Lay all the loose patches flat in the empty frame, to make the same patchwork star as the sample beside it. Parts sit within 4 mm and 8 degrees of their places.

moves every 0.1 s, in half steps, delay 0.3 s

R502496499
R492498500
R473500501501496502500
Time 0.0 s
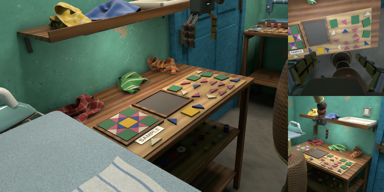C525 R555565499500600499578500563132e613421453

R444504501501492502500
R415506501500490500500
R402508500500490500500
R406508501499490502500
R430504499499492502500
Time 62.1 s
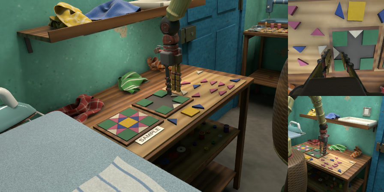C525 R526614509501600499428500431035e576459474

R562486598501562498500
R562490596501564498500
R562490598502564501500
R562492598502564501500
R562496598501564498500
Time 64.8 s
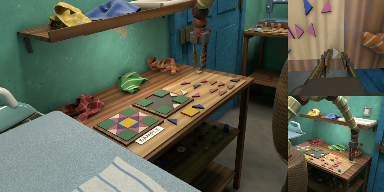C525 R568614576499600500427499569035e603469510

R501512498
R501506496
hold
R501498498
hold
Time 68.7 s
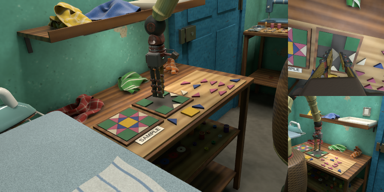C525 R506612490501600500558500582026e566461461

hold
hold
hold
hold
hold
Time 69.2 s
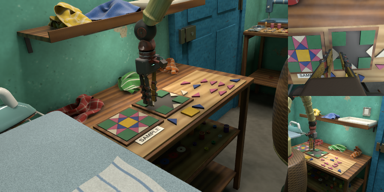C525 R500613482500600500569500572026e563462458

hold
hold
R504496501
hold
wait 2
R502506501
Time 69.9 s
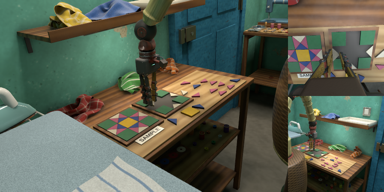C525 R500613482500600500569500572026e563462458

R502514501
R502516501
R502514501
R502510501
R502506499
R502502499
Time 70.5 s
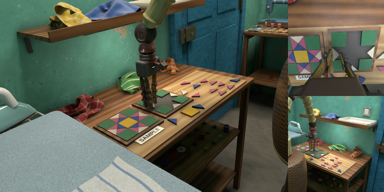C525 R500616482500600500569500572026e562465459

hold
R502496499
hold
hold
hold
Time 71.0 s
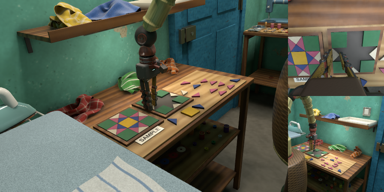C525 R500618482500600500569500572026e561466459

hold
R502496501500500500510
R502496501500500500509
hold
hold
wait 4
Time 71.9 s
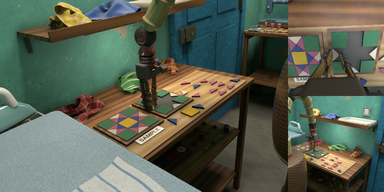C525 R500618482500600500569500572031e561466459

R502490499
R502480499
R509476505500502500500
R522478517500510500500
R542480535500522500500
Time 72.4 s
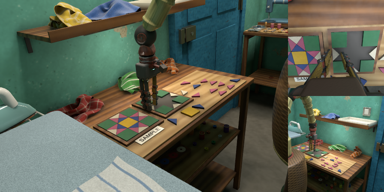C525 R500616482500600500569500572035e562465458

R566480556500534500500
R581482566500540500500
R585486569500544500500
R585492569500544500500
R583500567501542498500
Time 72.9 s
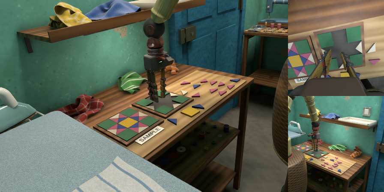C525 R513612493500600499584500554035e570458465

R577504565501540498500
R573506560501538498500
R559506548502530501500
R539504530502520501500
R521502514501510498500
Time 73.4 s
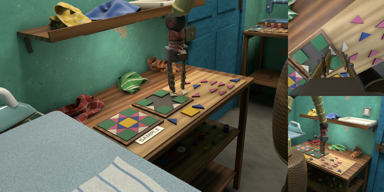C525 R534612511500600499599500517035e581455476

hold
hold
R502496501
hold
hold
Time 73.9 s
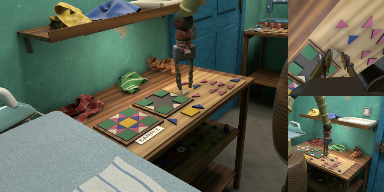C525 R540614515500600499600500508035e583456479

hold
R502496499
hold
R502502499
R502510501
R502518501
R502520499
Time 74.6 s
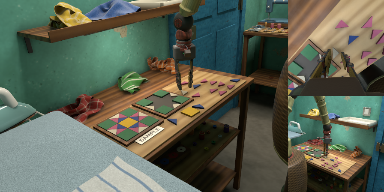C525 R540614515500600499600500508035e583456479

R502516499
R502510501
hold
R504500499
hold
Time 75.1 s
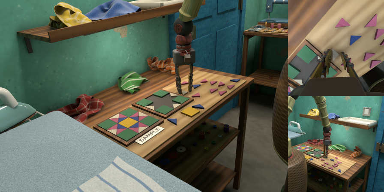C525 R540619515501600499600500508035e581459480

hold
hold
hold
R502496501500500500487
hold
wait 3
